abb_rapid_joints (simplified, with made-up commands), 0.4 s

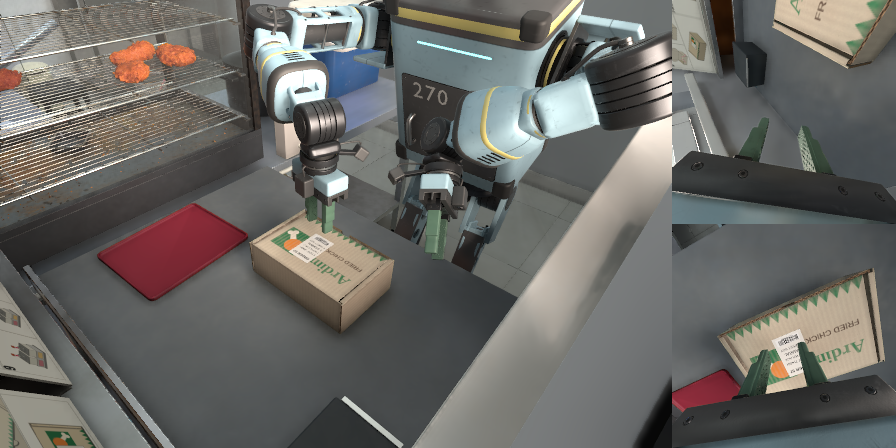R joints 112 15 -105 86 -84 77 -101, 498 -38 127, 0 1 -100, 17 98 1, 38. L joints 125 22 -128 131 -130 96 35, 447 188 152, 67 41 -62, -68 0 -74, 42. Torso joints 476. Base. Camera 979 408 630, -60 -51 -61, -66 75 3
T_ROB_R: MoveAbsJ [112.4,15.1,-104.9,86.0,-83.5,76.6,-100.6], v10, fine, tool0;
T_ROB_R: g_MoveTo 38.4;
T_ROB_L: MoveAbsJ [125.4,21.5,-128.5,130.5,-130.0,96.4,34.9], v10, fine, tool0;
T_ROB_L: g_MoveTo 41.8;
Set_torso [476.5];
Set_base [0.0,0.0,0.0];

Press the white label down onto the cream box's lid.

T_ROB_R: MoveAbsJ [118.1,28.4,-104.8,96.6,-81.2,79.2,-103.9], v300, fine, tool0;
T_ROB_R: g_MoveTo 60.2;
T_ROB_L: MoveAbsJ [125.4,21.6,-128.4,130.6,-129.9,96.4,34.8], v10, fine, tool0;
T_ROB_L: g_MoveTo 60.2;
Set_base [-0.1,-0.1,0.0];
